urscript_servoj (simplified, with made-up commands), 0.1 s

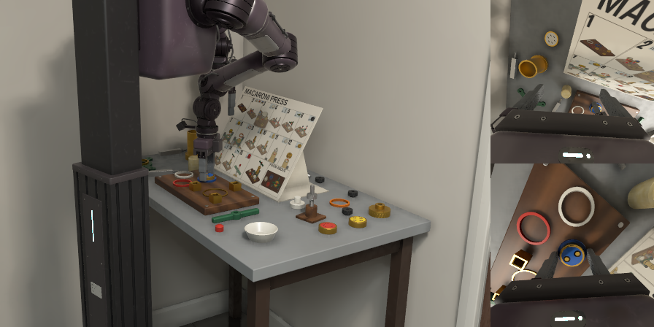R joints 64 -10 -113 73 -66 -20 58, 315 112 41, 0 0 -100, 90 44 0, 58. L joints 94 46 -112 97 -71 0 141, 483 236 202, 0 0 -100, 0 -100 0, 110. Torso joints 814. Base. Camera -944 -1235 630, 70 66 -29, 69 -72 2
right: servoj([1.1135, -0.1804, -1.9640, 1.2684, -1.1455, -0.3445, 1.0052])
right: rq_move(121)
left: servoj([1.6366, 0.8074, -1.9492, 1.6964, -1.2366, 0.0020, 2.4522])
left: rq_move(0)
set_torso([0.814])
set_base([0.000, 0.000, 0.0000])

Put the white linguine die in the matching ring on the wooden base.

right: servoj([1.1338, -0.1687, -1.9412, 1.3100, -1.1768, -0.3465, 1.0312])
left: servoj([1.6535, 0.8078, -1.9468, 1.6746, -1.2500, 0.0236, 2.4050])
left: rq_move(93)
